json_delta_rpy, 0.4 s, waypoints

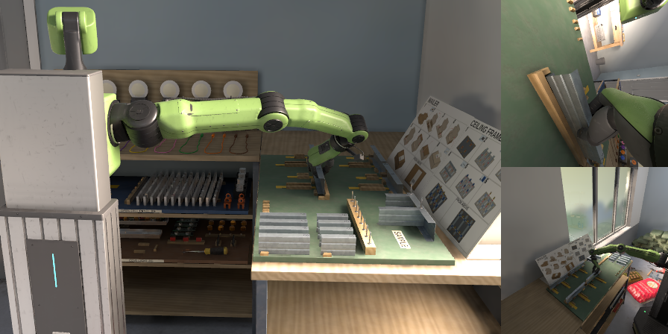R 383 -651 66, 65 -4 -76, -10 99 -13, 0, tips 16 39 124, 24 52 125, 8 49 125, -11 43 56. Base. Camera -1336 -596 579, 96 10 -28, 10 -99 0

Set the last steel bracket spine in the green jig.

{"arm": {"position": {"x": 0.0, "y": -0.4, "z": -13.2}, "rotation": {"roll": -1.2, "pitch": -0.2, "yaw": -0.1}, "thumb": {"thumb_x": 0.9, "thumb_y": 23.3, "thumb_z": -11.0}, "index": {"index_x": -1.8, "index_y": -6.9, "index_z": -2.8}, "middle": {"middle_x": -3.2, "middle_y": -12.3, "middle_z": -6.8}, "ring": {"ring_x": 0.5, "ring_y": -0.4, "ring_z": 0.3}}}
